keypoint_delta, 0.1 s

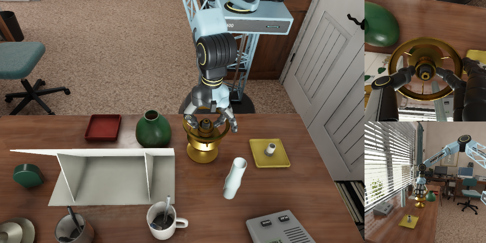R 89 587 515, 0 100 -1, 100 0 9, 44, tips 0 -35 175, 30 95 176, 0 33 178, -30 94 176. Camera 754, 1 75 66, 100 -1 0

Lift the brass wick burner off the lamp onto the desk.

R499497499515500499486500501t500523493i500501500m500464487r500500500
